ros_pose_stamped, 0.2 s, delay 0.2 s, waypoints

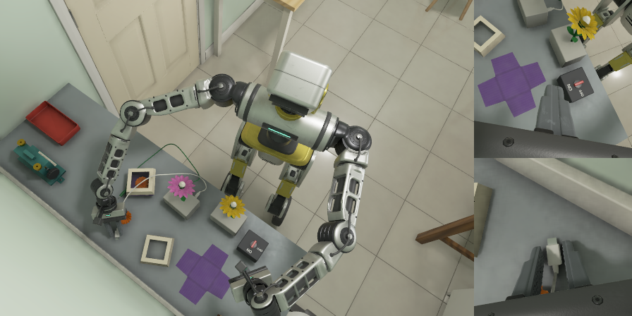R 559 -421 22, 48 32 -82, 55 -83 0, 25. L 512 54 287, -42 -40 -81, -69 72 0, 0. Base. Camera 646 18 1338, -39 -10 -91, -40 91 7
right_pose: {position: {x: 0.5590, y: -0.4207, z: 0.0222}, orientation: {x: -0.913, y: -0.275, z: -0.289, w: 0.088}}
right_gripper: {position: 0.0249}
left_pose: {position: {x: 0.5124, y: 0.0544, z: 0.2867}, orientation: {x: 0.356, y: -0.884, z: 0.114, w: 0.282}}
left_gripper: {position: 0.0000}
base: {forward: 0.0000, left: 0.0000, turn_left: 0.000}

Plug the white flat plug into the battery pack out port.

right_pose: {position: {x: 0.5546, y: -0.4213, z: 0.0170}, orientation: {x: -0.919, y: -0.252, z: -0.291, w: 0.080}}
left_pose: {position: {x: 0.5124, y: 0.0545, z: 0.2866}, orientation: {x: 0.356, y: -0.884, z: 0.114, w: 0.282}}
base: {forward: 0.0002, left: 0.0000, turn_left: -0.001}
